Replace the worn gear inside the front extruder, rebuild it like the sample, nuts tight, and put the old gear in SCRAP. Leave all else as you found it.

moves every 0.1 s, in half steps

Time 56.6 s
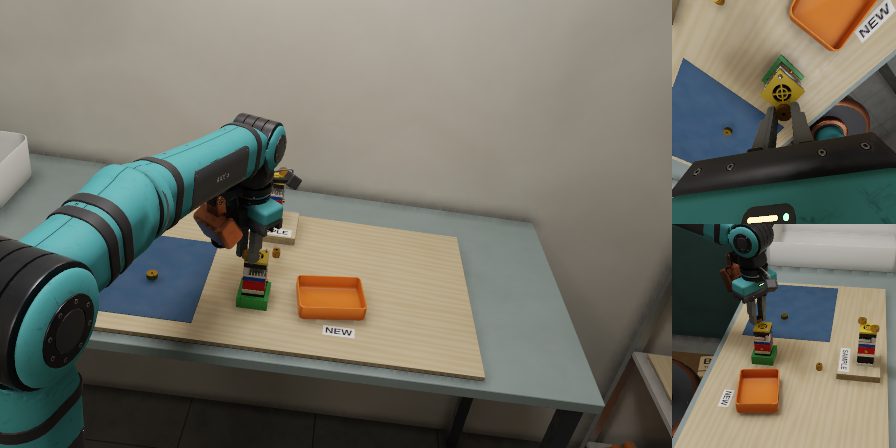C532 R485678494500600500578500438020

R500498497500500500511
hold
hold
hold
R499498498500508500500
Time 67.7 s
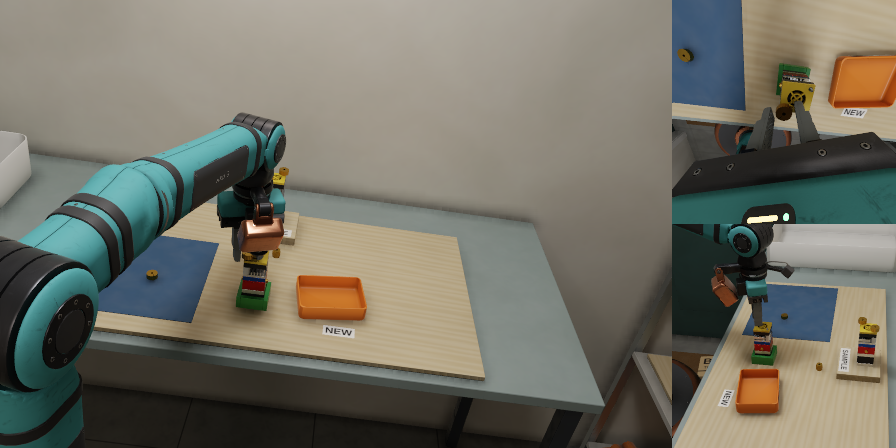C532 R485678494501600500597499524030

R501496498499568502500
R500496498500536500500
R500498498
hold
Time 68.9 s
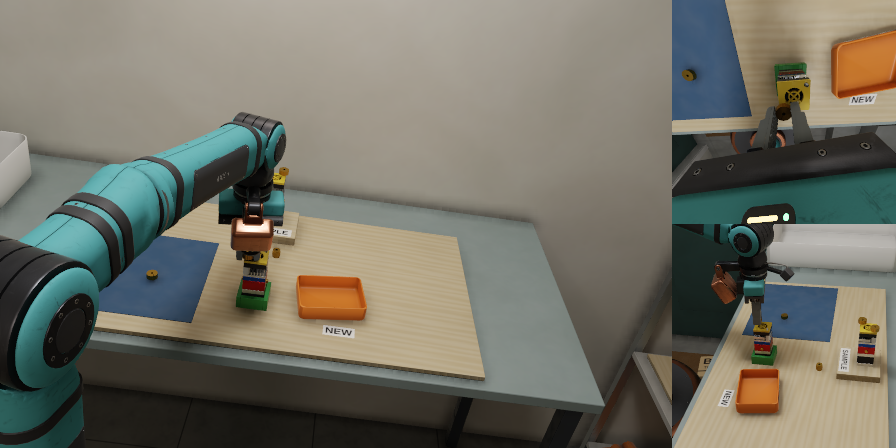C532 R485678494501600500598499519020

R498496498500376500500
R499496498500358500500
R498496499500352500500
R498496499499350502500
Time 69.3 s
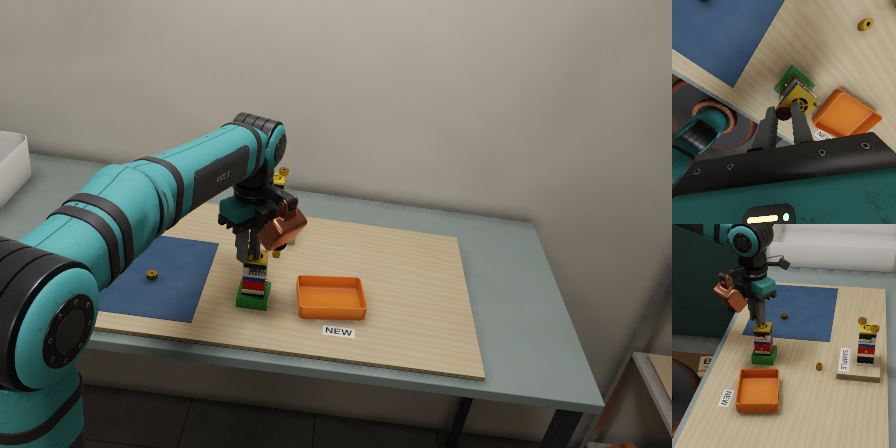C532 R485678495500600501557499583020

R499496498498350501500
R498496496500352500500
R499496496500352500500
R498498496500352500500
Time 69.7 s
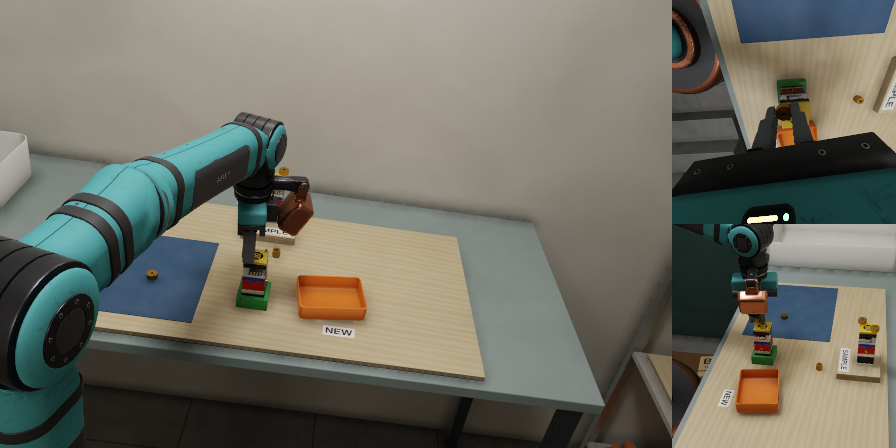C532 R485678495500600501487499599020

R499498496498350500500
R499498497498350499500
R499498497498350499500
R498498496499350499500
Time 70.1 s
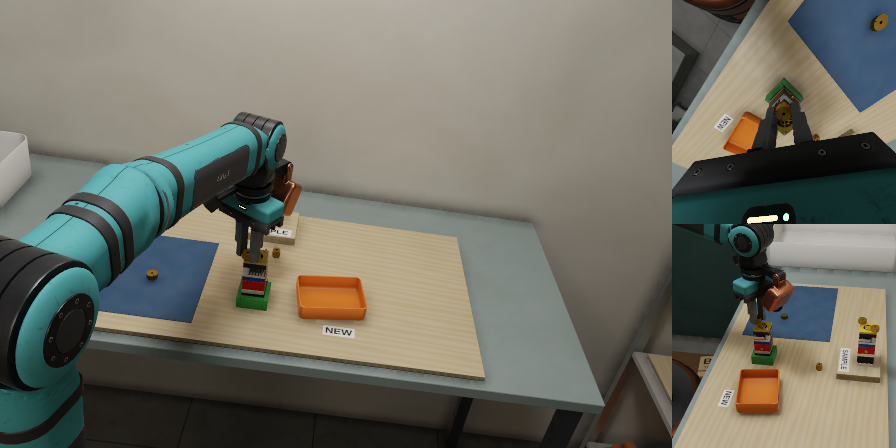C532 R485678495500600500412500548020

R499498496499350498500
R500498496500350500500
R499498496498350500500
R500498496498352500500
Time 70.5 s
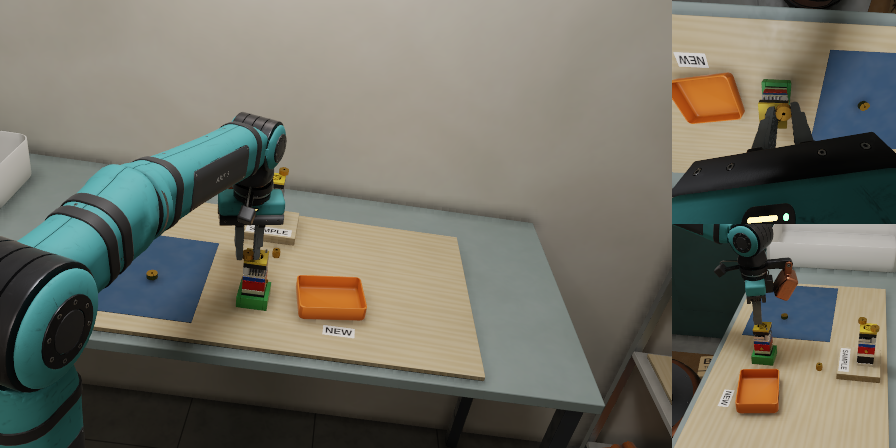C532 R485678495500600501406500467020

R500498498498352500500
R501498498498352499500
R500498497498350499500
R500498497499350498500
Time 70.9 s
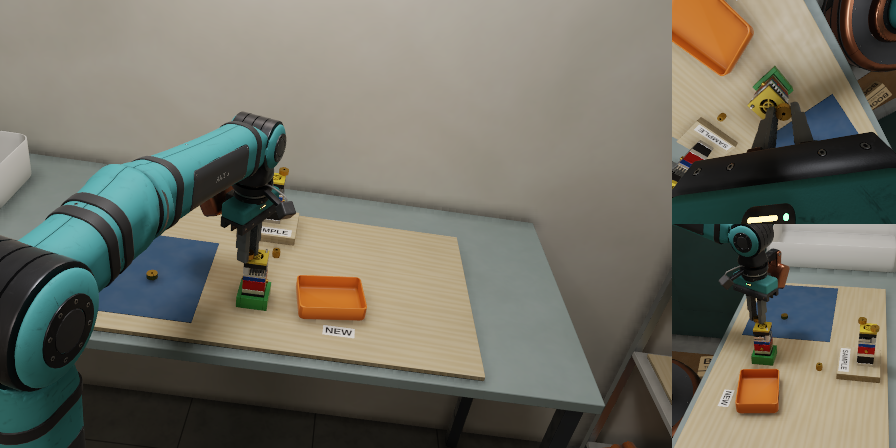C532 R485678495500600500461501408020

R501498497500350500500
R501498498498350501500
R500498498498350500500
R500498498498350498500
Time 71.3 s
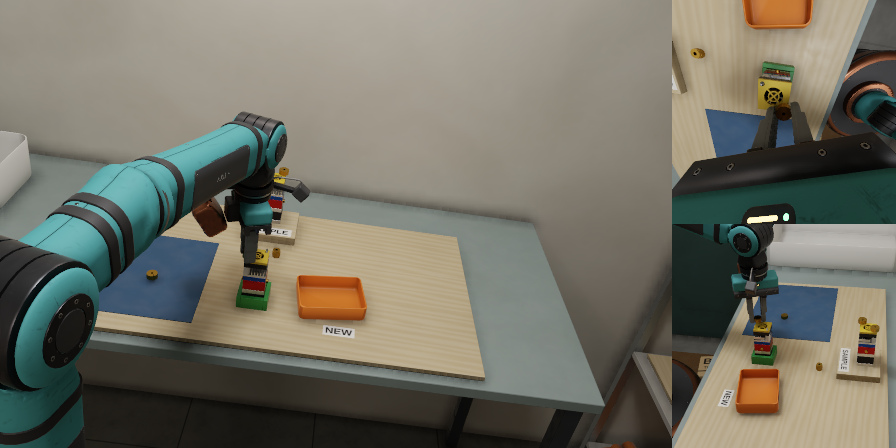C532 R485678495500600500543500410020

R499498497499376497500
R499498497498420499500
hold
hold
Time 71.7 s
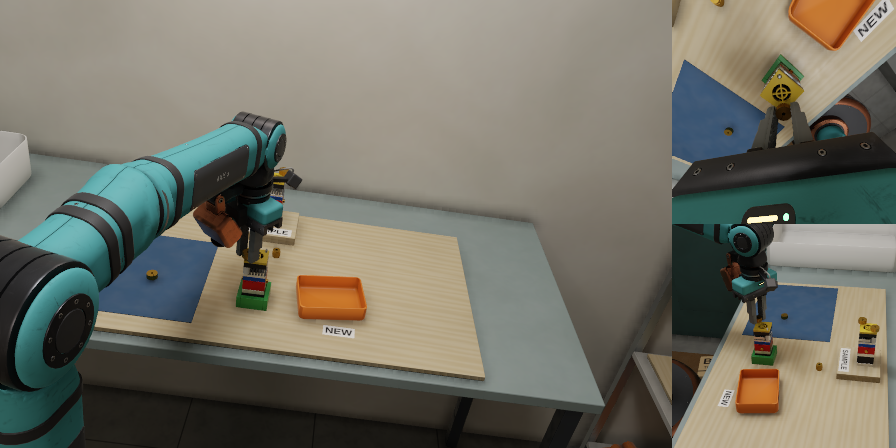C532 R485678494500600500578500437020

hold
R500498497500500500500
hold
R500498497500500500510
hold
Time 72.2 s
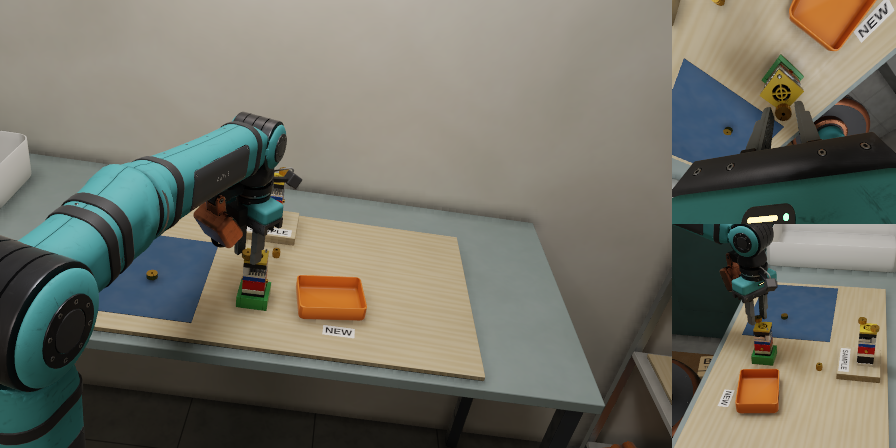C532 R485678494500600500578500438030

hold
hold
R499498498500508500500
R499498498500546500500
R499498498500592500500
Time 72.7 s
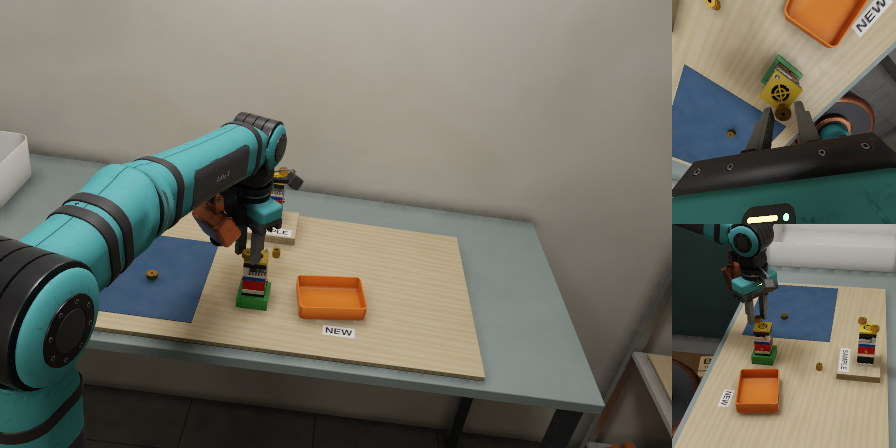C532 R485678494500600500570500429030

R501498499500628500500
R501498498500644500500
R501498498500648500500
R499498497500650500500
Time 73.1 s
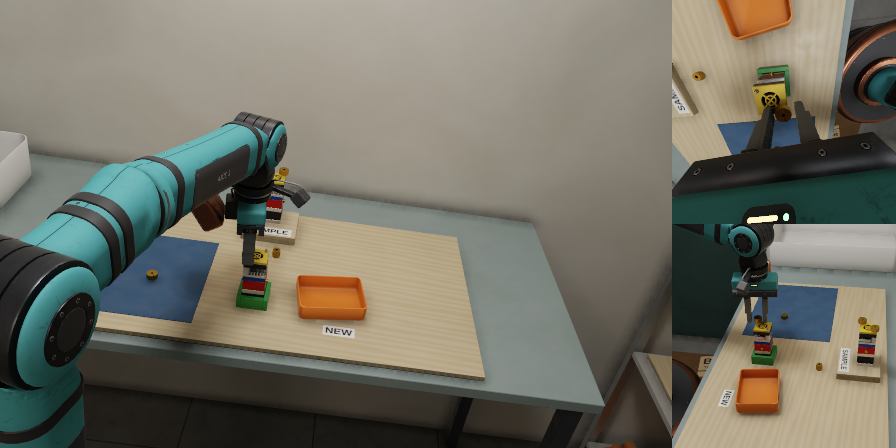C532 R485678494500600500499500400030

R498498498502650500500
R498498498502650500500
R499498498502648499500
R499496498500648500500
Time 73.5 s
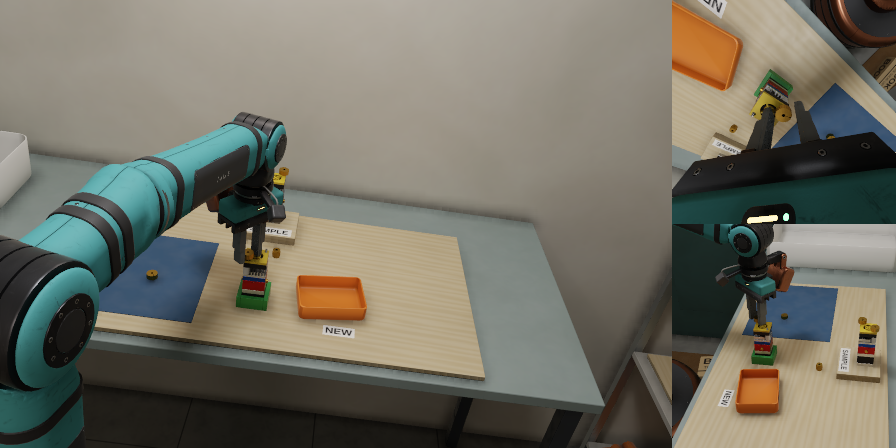C532 R485678494500600500425500434030

R500498497500648500500
R500498497500650500500
R499498497500650500500
R500496500500650500500
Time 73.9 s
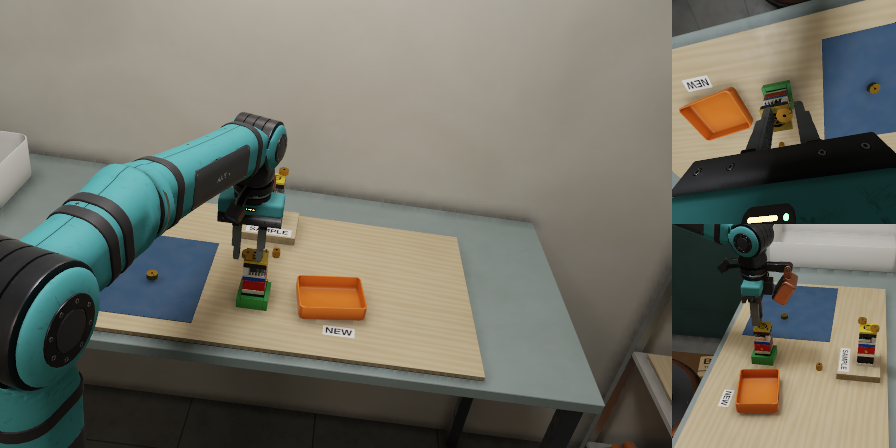C532 R485678494500600500401500511030

R500496500502650500500
R500498500502650498500
R499498498502650499500
R498498497500648500500
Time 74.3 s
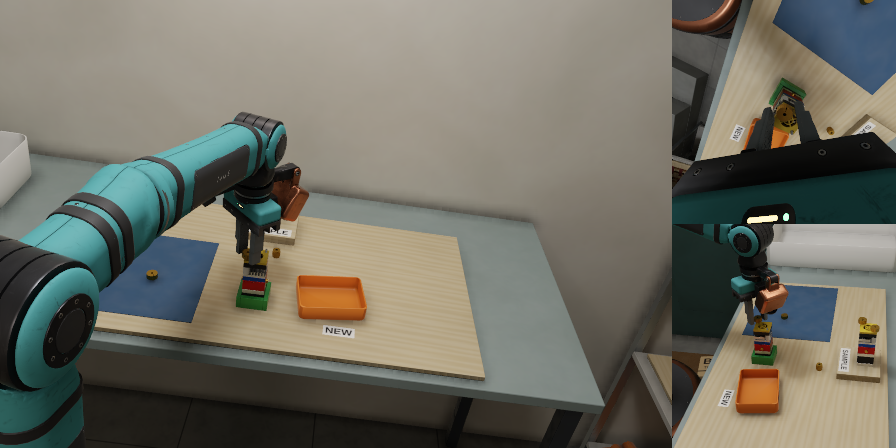C532 R485678495500600500442500581030

R500498497500648500500
R499498497500648500500
R499498497500650500500
R498498498500650500500
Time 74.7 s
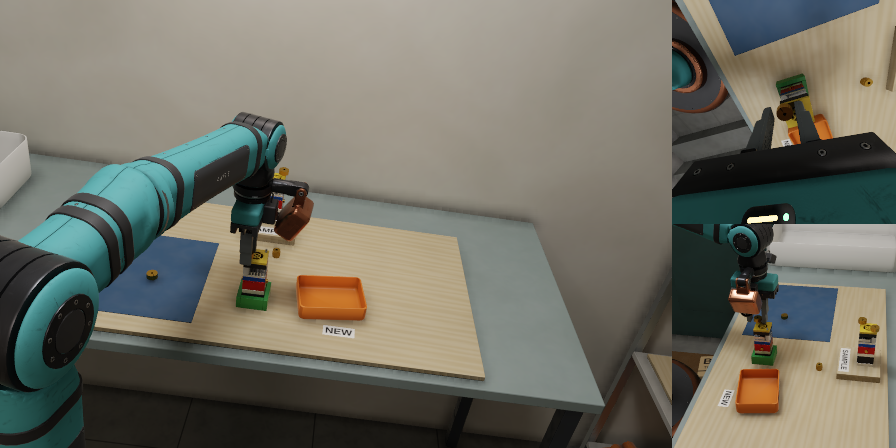C532 R485678494500600500511500599030

R500498498500650500500
R500498500500650500500
R500498500500650500500
R499498499500644500500
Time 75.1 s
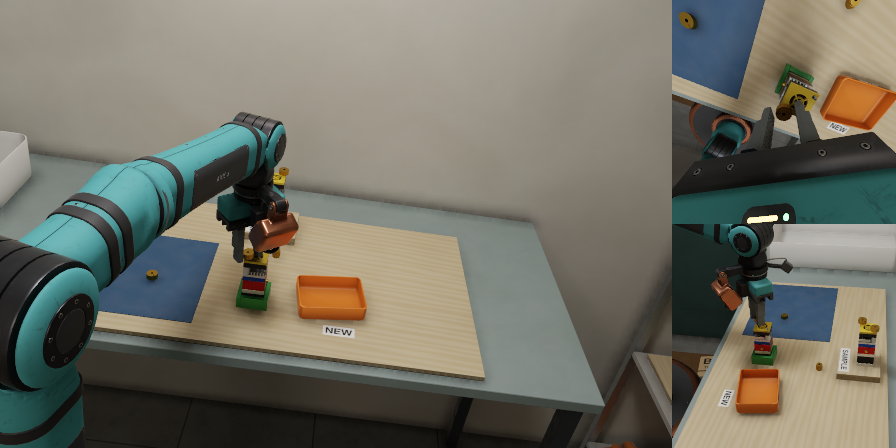C532 R485678494501600500587499550030

R500498497500618500500
R499498497500586500500
R500496498500550500500
hold
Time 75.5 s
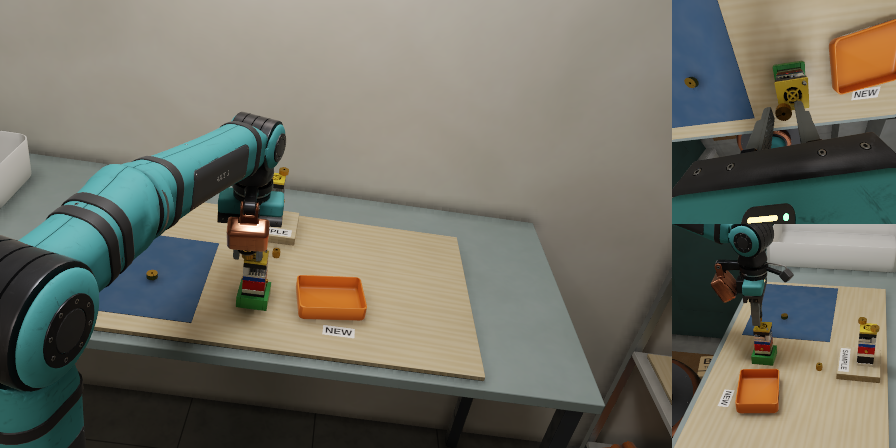C532 R485678494501600500600499504030

hold
R498498498500502500470
hold
hold
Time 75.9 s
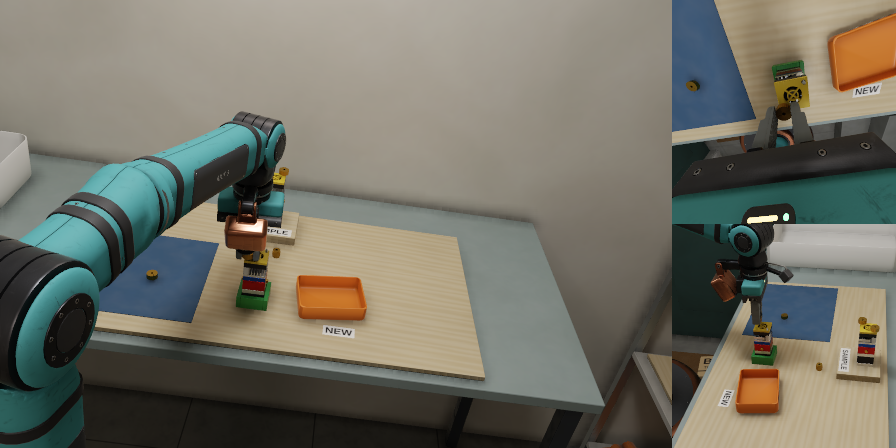C532 R485678494501600500600499502020

hold
R500498498500496502500
R500496498500482502500
R500496498500462502500
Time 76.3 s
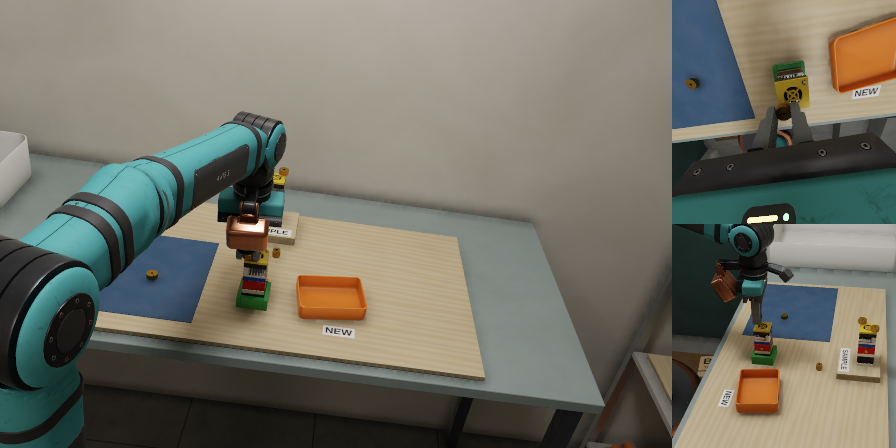C532 R485678494500600500600500507020

R500496498500426500500
R498496498500392500500
R498496498500368500500
R499496497500358500500
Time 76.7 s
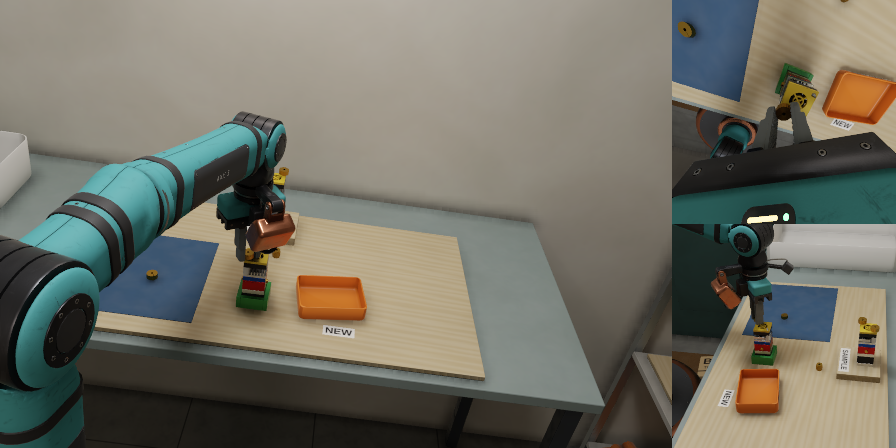C532 R485678494501600500580500560020

R499496497500354500500
R499496499500354500500
R499496498500352500500
R498496496500352500500
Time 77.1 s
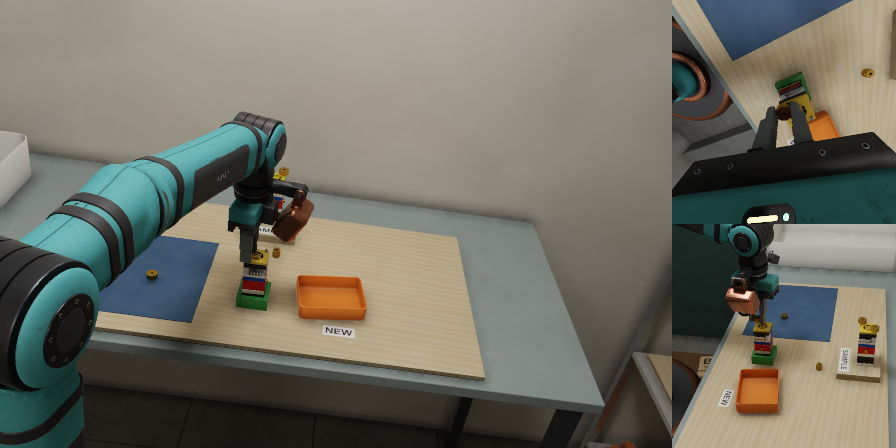C532 R485678495500600500510500599020

R499496496498352500500
R498496496498354500500
R499496496498354500500
R499496497498354499500
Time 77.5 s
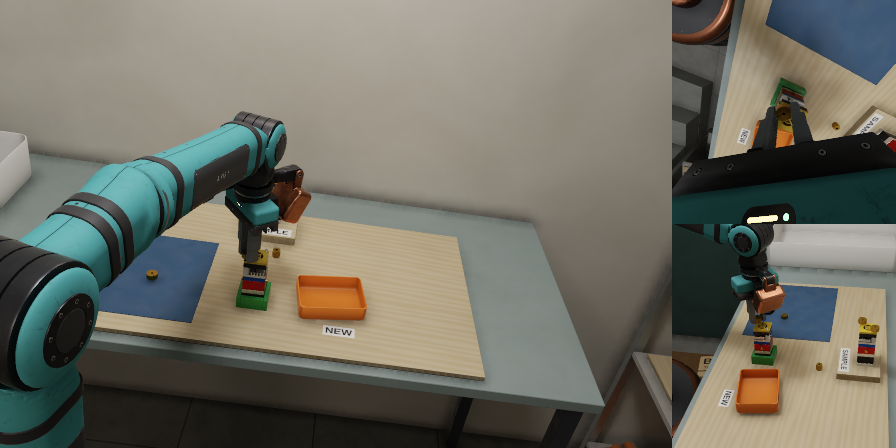C532 R485678495500600500434500575020

R498496496500354500500
R499496496499354499500
R500496496498352501500
R499496496497352499500
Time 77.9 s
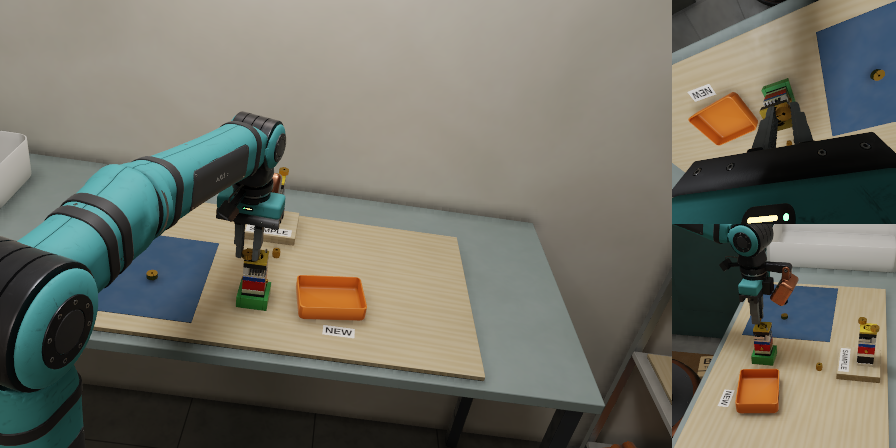C532 R485677494500600501400500503020

R499496496498352500500
R500496498500362500500
R501494498500400500500
R501490498500444500500
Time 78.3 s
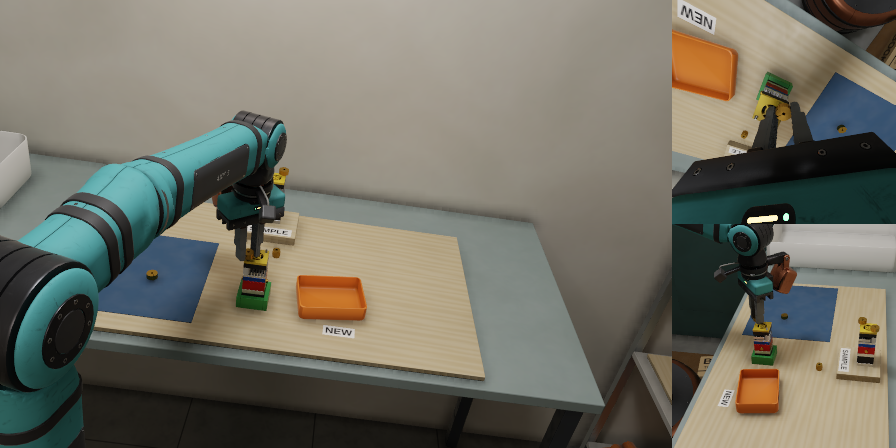C532 R485677494500600500422500437020

hold
hold
hold
hold
R490484496500498500500
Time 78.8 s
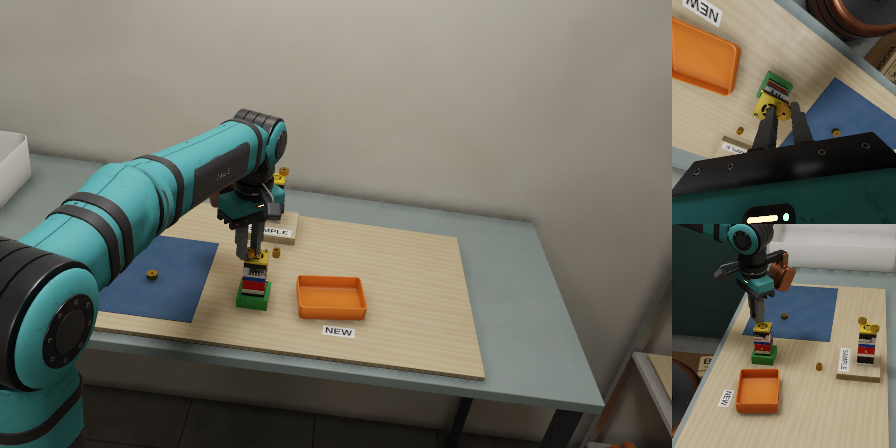C532 R485676494500600500425500434020

R476472494500494500500
R441472491500488500500
R410484486500482500500
R382506483500476500500
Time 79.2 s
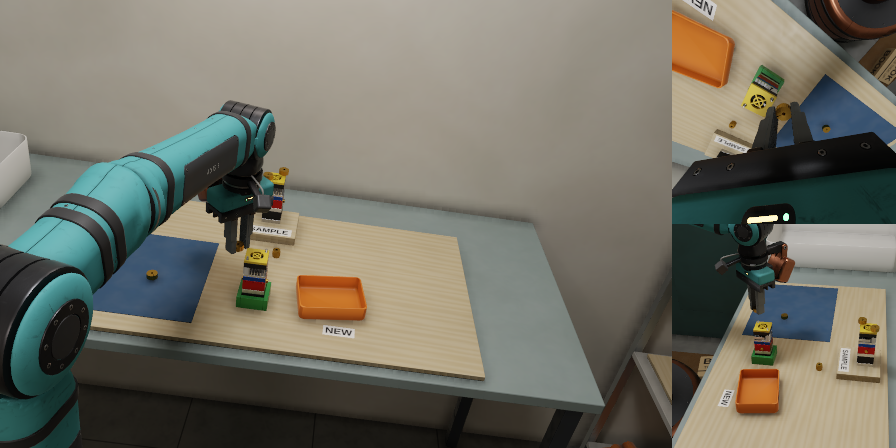C532 R478673493500600500429500430020

R370524481500474500500
R363540481500472500500
R365554480500472503500
R372570482500474503500
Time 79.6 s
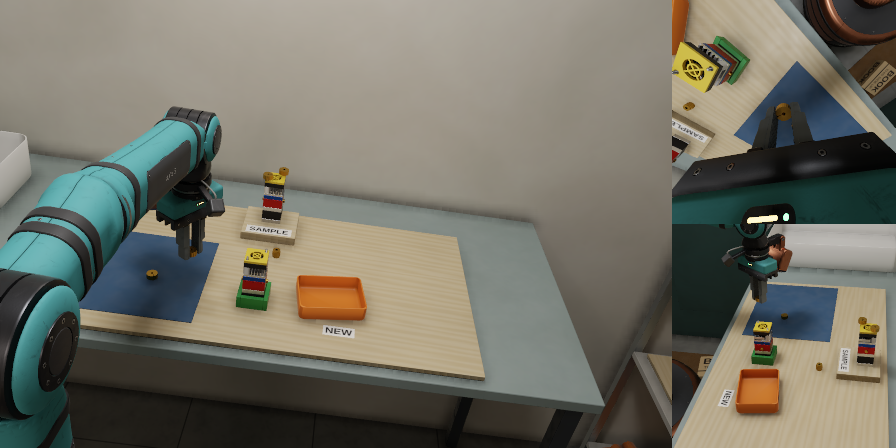C532 R460677491501600500439501421020

R382582483500476503500
R402596485501480502500
R423602487501484502500
R452592489501490502500
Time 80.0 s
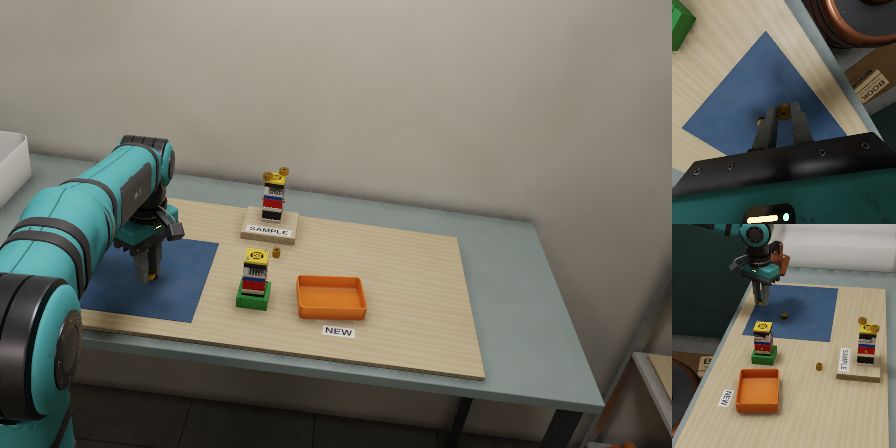C532 R440693489501600500451501413020

R474576494
R489550497
R496532497
hold
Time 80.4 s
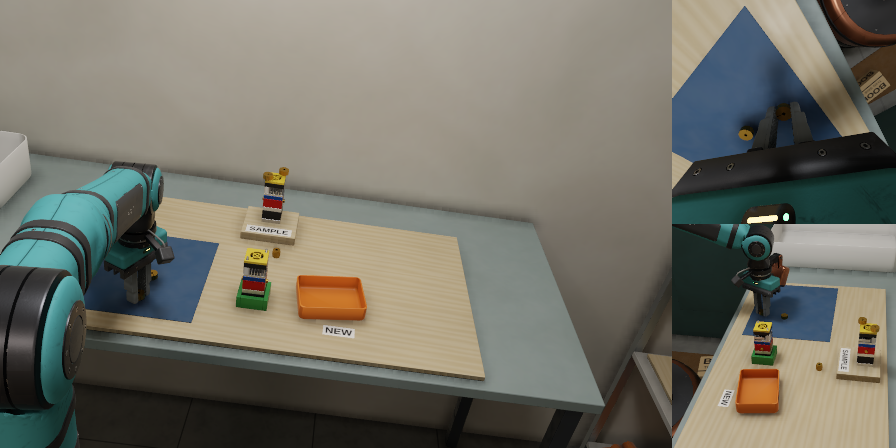C532 R436703488500600500453500412020

R501506497500500500511
hold
hold
hold
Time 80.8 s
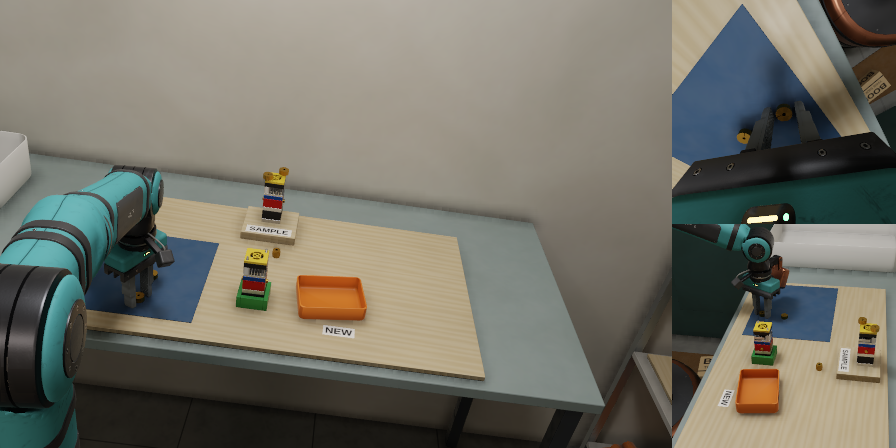C532 R437704488500600500453500412031

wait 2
R501476497
R504452498500498500526
R519420501500496500500
R537402505500490500500
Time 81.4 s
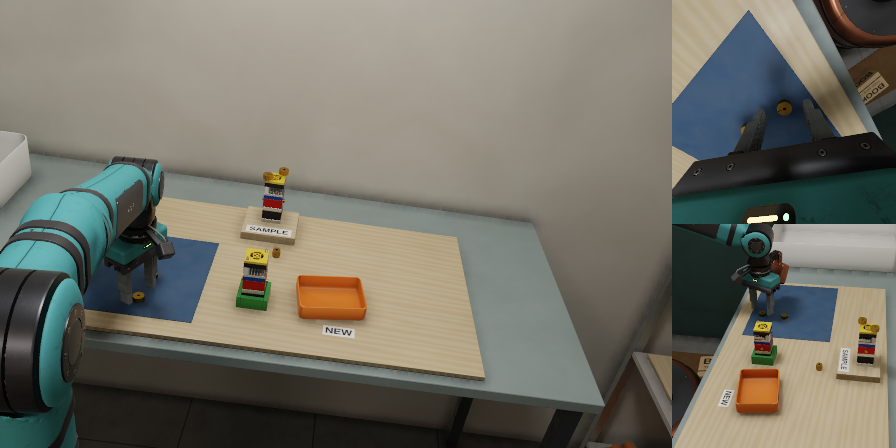C532 R437699488500600500453500412057

R563396512500484500500
R584402515500478500500
R602414518500474500500
R614426520500472500500
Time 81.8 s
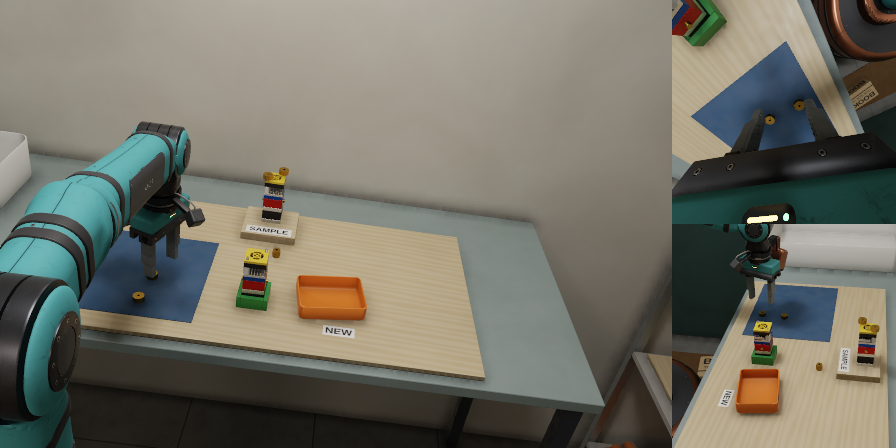C532 R449683490500600500463500407057

R620438521499470498500
R625448524499468498500
R629460523499468498500
R628470525499468498500
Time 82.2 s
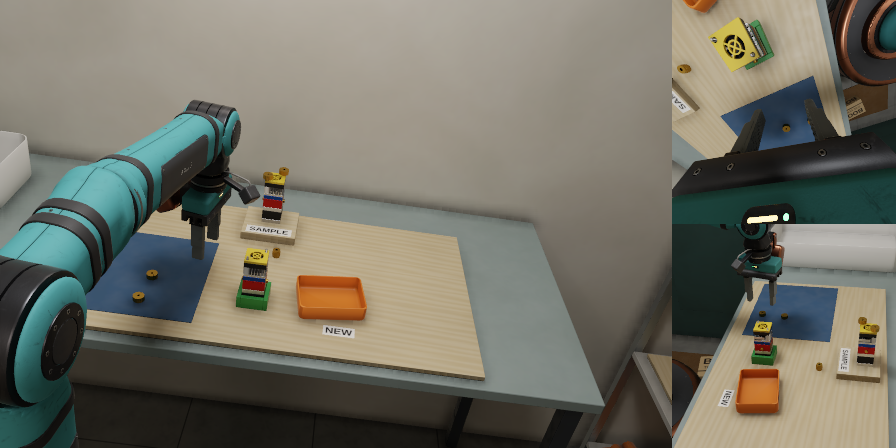C532 R468674494499600500479500402057

R621486522500470498500
R606500519500472498500
R576516513500480498500
R547526506
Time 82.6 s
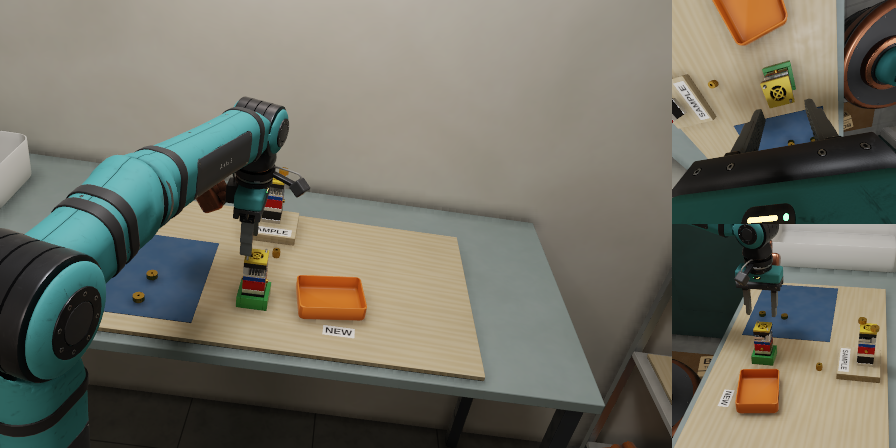C532 R486673498500600500495500400057

R520522503
hold
hold
hold
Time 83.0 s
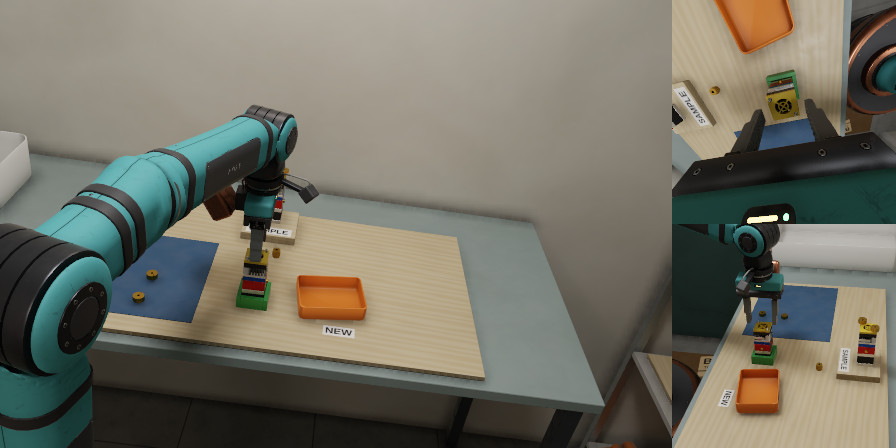C532 R489676498500600500497500400057

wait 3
R498498498
hold
hold
R498514498502498500500
R498528500
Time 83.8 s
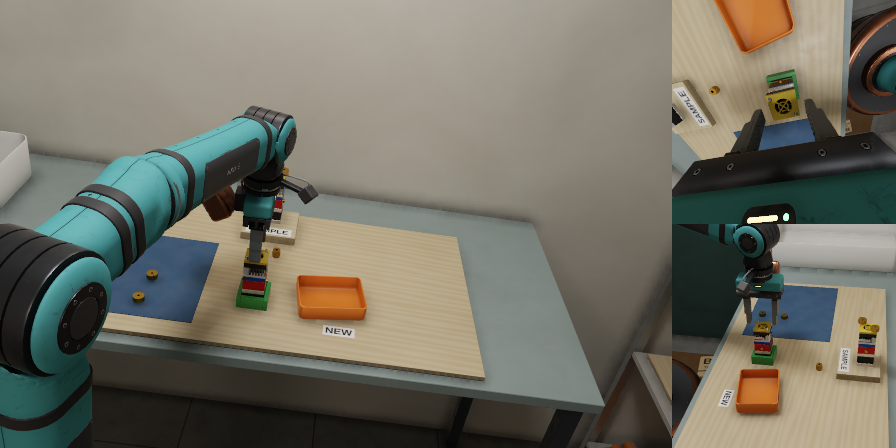C532 R489677498500600500497500400057

R498544500
R498548500500498500500
R498550498
R500546498
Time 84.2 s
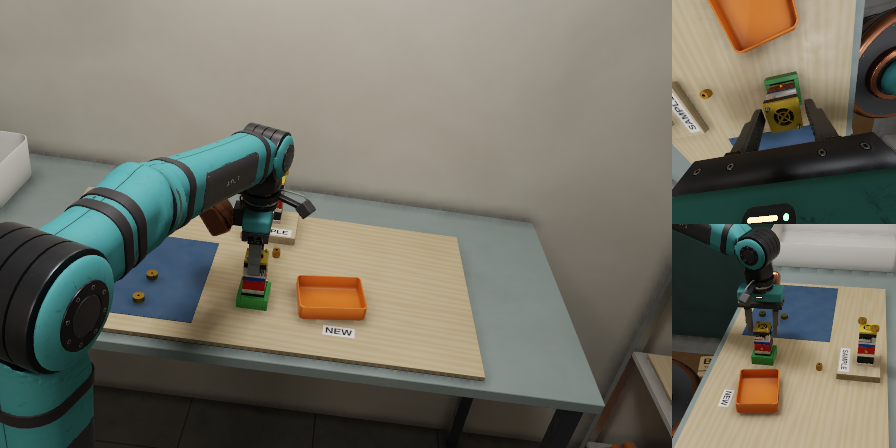C532 R489685499500600500498500400057

R500538498
R500528498
R500516498
hold
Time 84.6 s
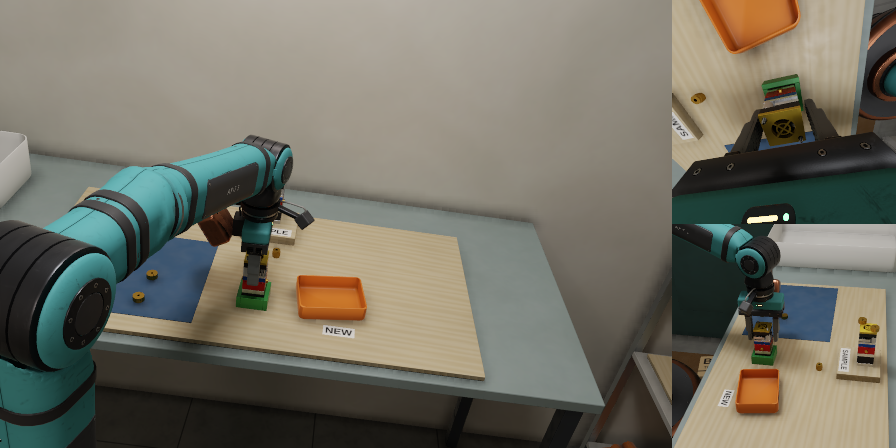C532 R489690498500600500498500400057

hold
R498498498500500500460
R498498498500500500460
R498498498500500500460
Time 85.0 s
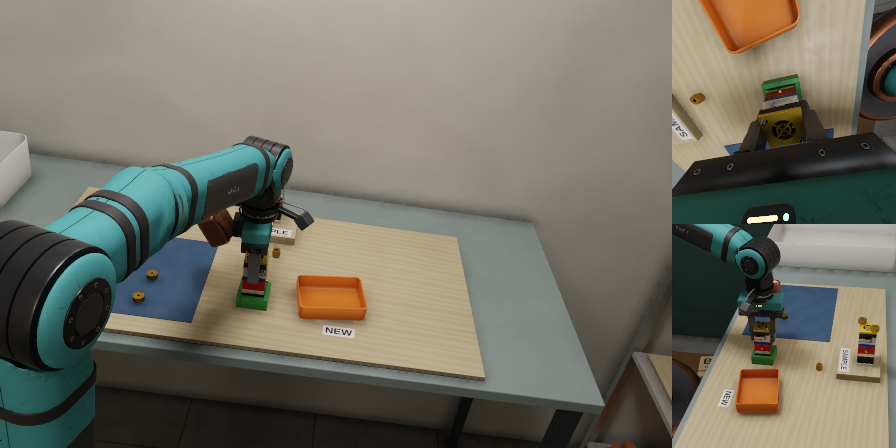C532 R489690498500600500498500400042

R500498498500500500490
R500498498500500500490
R500498498500500500490
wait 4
R500492498
R500486498
R498472498
R498460498
R498448498
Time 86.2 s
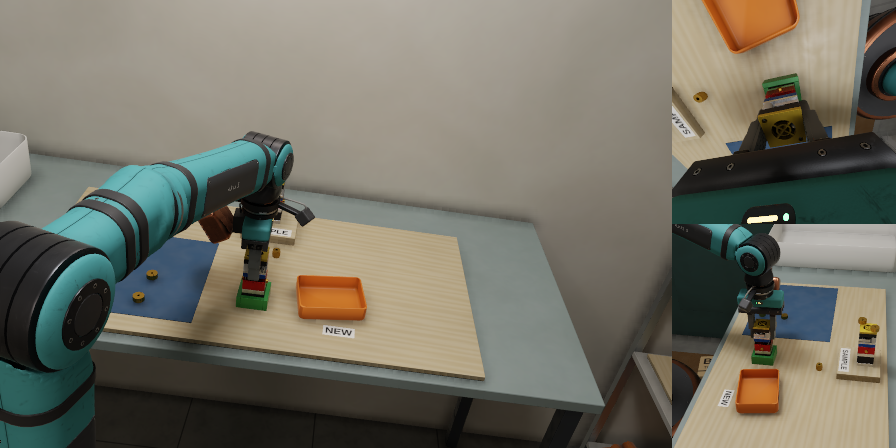C532 R489688498500600500498500400042

R500442498
R500442498
R500446498
R498460498
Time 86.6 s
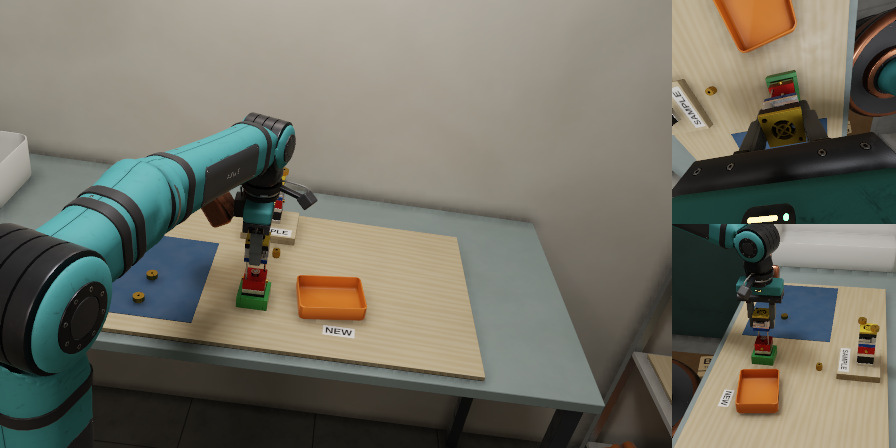C532 R489678498500600500498500400042

R498478498
hold
hold
hold
R494480498
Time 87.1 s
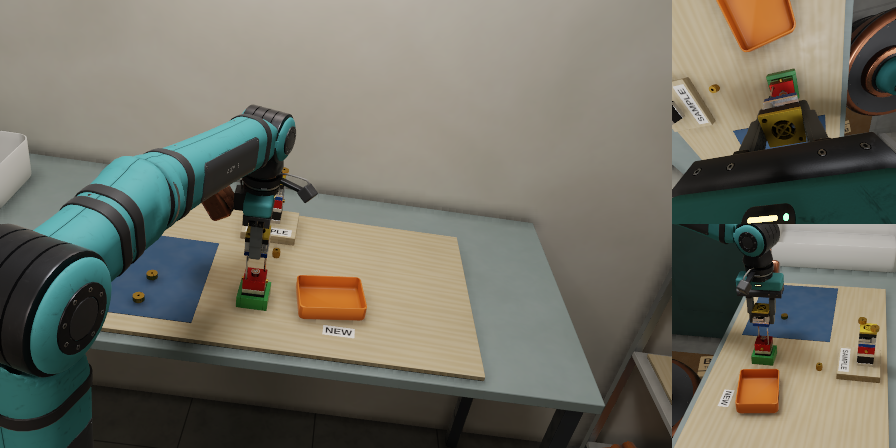C532 R489676498500600500498500400042

R484464496
R458454491
R432460485
R408480482
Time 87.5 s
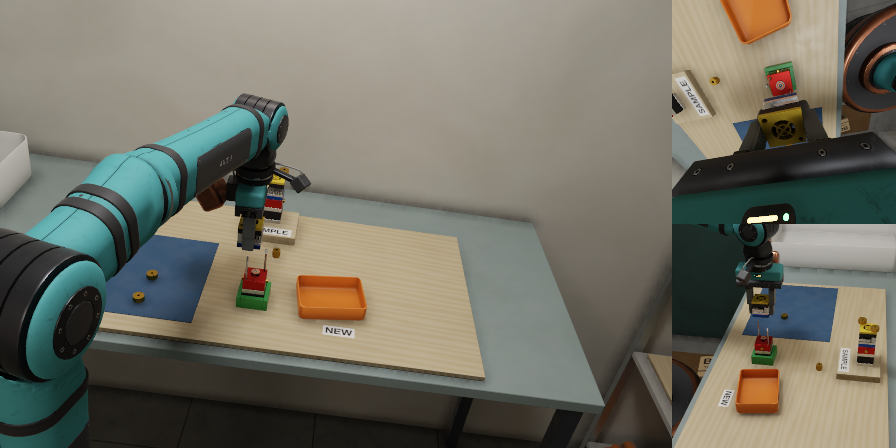C532 R484670498500600500498500400042

R396504480
R394532478
R398552478
R408570482
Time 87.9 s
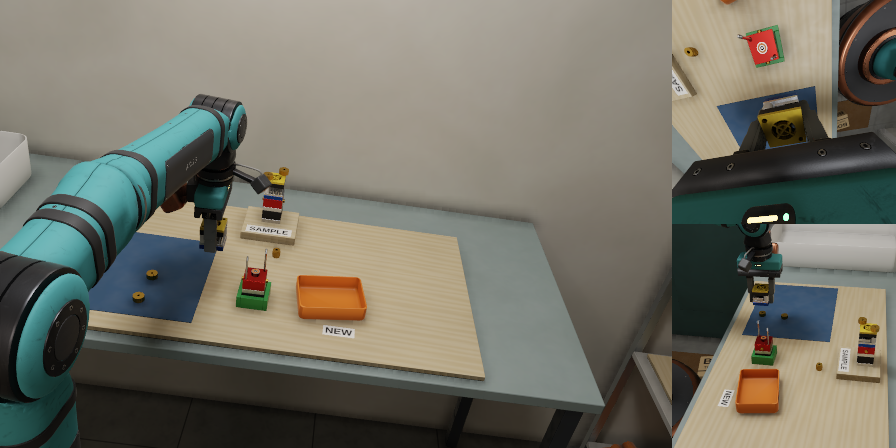C532 R469672495501600500498500400042

R420582483
R436594487
R450600489
R466598493
